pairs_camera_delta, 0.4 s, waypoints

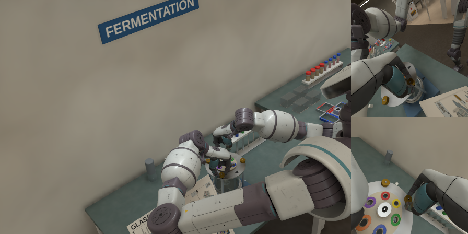R 235 164 1820, 11 82 56, -69 -34 64, 8, tips 20 38 152, 23 79 154, 9 54 80. L 211 257 1685, 13 81 57, -92 32 -25, 8, tips 21 -37 153, 23 -78 155, 9 -54 80. Base. Camera 1378, -12 -82 -55

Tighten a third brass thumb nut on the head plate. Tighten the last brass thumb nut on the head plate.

R: position x=-2 y=+0 z=-1 rotation rx=-1.7 ry=-15.8 rz=-10.8 grip=+1 thumb thumb_x=+0 thumb_y=-1 thumb_z=+0 index index_x=+1 index_y=+0 index_z=+0 middle middle_x=+0 middle_y=+0 middle_z=+1 | L: position x=-1 y=-3 z=-4 rotation rx=-2.7 ry=-16.1 rz=-10.7 grip=+1 thumb thumb_x=+0 thumb_y=+0 thumb_z=+0 index index_x=+0 index_y=-2 index_z=+0 middle middle_x=+0 middle_y=+0 middle_z=+2 | base forward=+0 left=+0 turn_left=+0.0
